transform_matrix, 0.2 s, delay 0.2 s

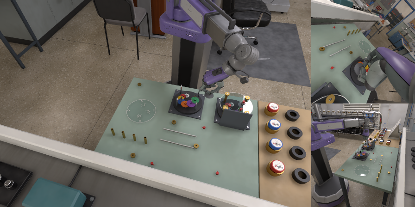R 511 390 166, 1 1 -100, 51 -86 0, 0, tips 17 38 104, 20 55 103, 7 33 75, -8 29 69, -17 31 61. Base. Camera 1145 536 852, -52 -36 -77, -54 84 -4
matrix: 0.859 0.511 0.008 0.511 0.511 -0.859 0.007 0.390 0.010 -0.002 -1.000 0.166; gripper: 0.000; thumb: 0.017 0.038 0.104; index: 0.020 0.055 0.103; middle: 0.007 0.033 0.075; ring: -0.008 0.029 0.069; little: -0.017 0.031 0.061
base: 0.000 0.000 0.000

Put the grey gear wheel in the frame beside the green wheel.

matrix: 0.861 0.508 0.003 0.460 0.508 -0.861 -0.003 0.312 0.001 0.004 -1.000 0.087; thumb: 0.018 0.041 0.102; index: 0.020 0.053 0.102; middle: 0.006 0.032 0.076; ring: -0.008 0.029 0.068; little: -0.016 0.031 0.062
